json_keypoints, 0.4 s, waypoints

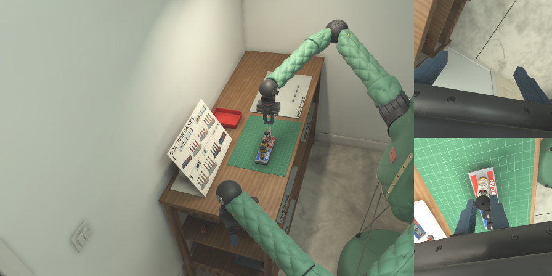R 627 -425 151, 0 0 -100, -94 33 0, 24. L 821 257 230, 0 0 -100, 0 100 0, 110. Base. Camera 756 1018 1395, 10 -73 -67, -99 -3 -12
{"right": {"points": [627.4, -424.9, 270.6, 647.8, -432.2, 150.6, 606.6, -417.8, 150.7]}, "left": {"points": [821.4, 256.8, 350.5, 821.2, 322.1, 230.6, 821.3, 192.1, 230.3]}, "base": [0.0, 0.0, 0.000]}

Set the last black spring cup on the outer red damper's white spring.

{"right": {"points": [626.0, -424.6, 252.0, 635.6, -428.1, 132.0, 616.5, -421.4, 132.0]}, "left": {"points": [821.2, 256.9, 350.6, 821.1, 322.1, 230.7, 821.1, 192.1, 230.5]}}
